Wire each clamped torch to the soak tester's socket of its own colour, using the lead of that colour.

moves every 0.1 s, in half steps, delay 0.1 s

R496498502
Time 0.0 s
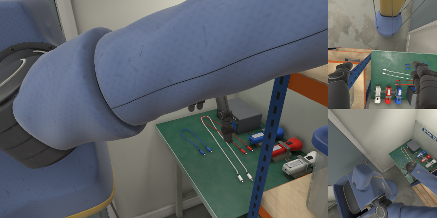C531 R534599398500600500464499593152t500408677i515590678m485590678e581492303

B497501501
B488505505
B477511510
B466516514
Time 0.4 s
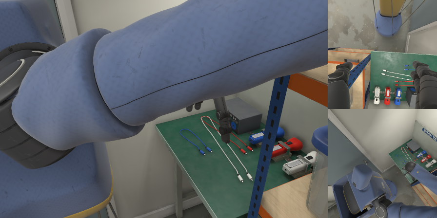C531 R531599399499600501463499593152t500408677i515590678m485590678e579492304

B457519517
R493496502 B449522521
B443525523
B441526524
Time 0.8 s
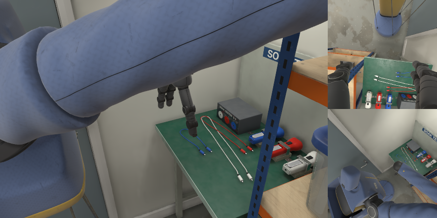C531 R507598406500600500458499591152t500408677i515590678m485590678e563492314

B441526524
B444524523
B449522521
B457519518
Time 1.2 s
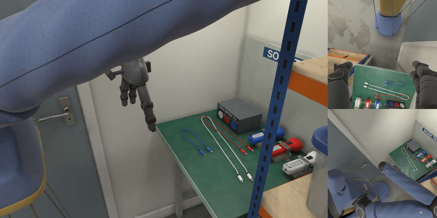C531 R477598413500600500451500587152t500408677i515590678m485590678e540492324

B465516514
B475511510
B487506505
B496502506
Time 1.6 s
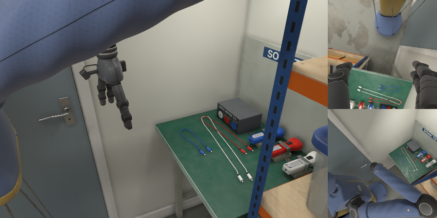C531 R461598416500600500448500585152t500408677i515590678m485590678e525493330

B500500516
B501500532
B501500546
B500500557
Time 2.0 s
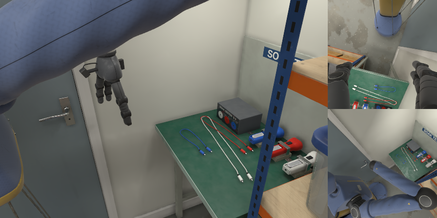C531 R458599423499600501442499582152t500408677i515590678m485590678e526493340

B500500565
B500500570
B500500571
B500500566
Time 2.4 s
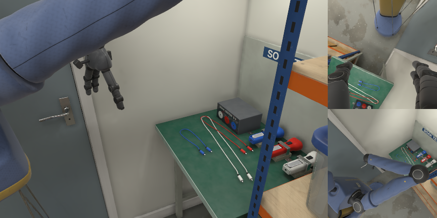C531 R445598444499600500427499569152t500408677i515590678m485590678e528492374

B500500559
B500500549
B500500534
B500500518
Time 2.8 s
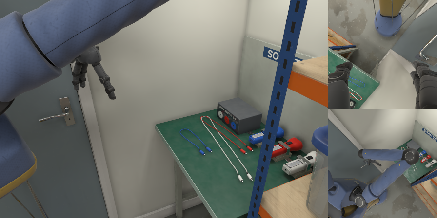C531 R432599459499600500417500556152t500408677i515590678m485590678e525492405

hold
hold
hold
hold
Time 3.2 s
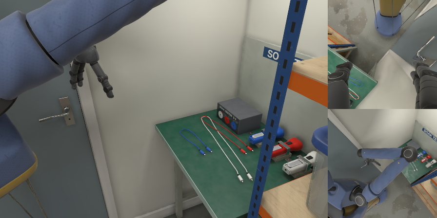C531 R431598460499600500416499554152t500408677i515590678m485590678e524492411

hold
R496494499
R498484499e506490492
R498470499e507476494
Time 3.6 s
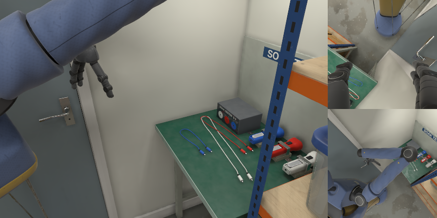C531 R431598460499600500416499555152t500408677i515590678m485590678e524492411

R496456499e507464494
R496446499e506460490
R496444499e505458488
R496452499e506462490
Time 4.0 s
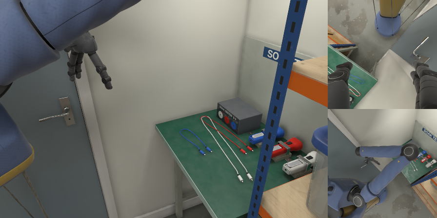C531 R431588460499600500416499555152t500408677i515590678m485590678e524484410

R498460499e505468495
R498462499e507468494
R496460499e505466495
R496460499e505466495
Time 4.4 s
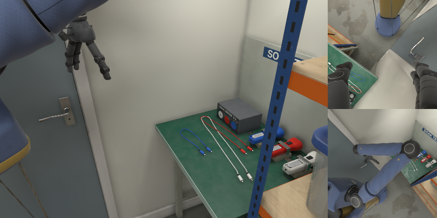C531 R431579460499600500416499555152t500408677i515590678m485590678e524475410

R496458499e507466494
R496456499e507464494
R496456499e507464494
R496462499e507468496
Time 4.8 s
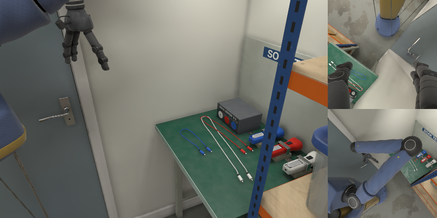C531 R431570460499600500416499555152t500408677i515590678m485590678e524466410

R498472499e508474498
R498484499
hold
hold
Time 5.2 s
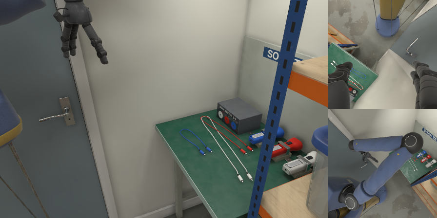C531 R431566460499600500416499555152t500408677i515590678m485590678e524460411

hold
hold
hold
E487500
E461500
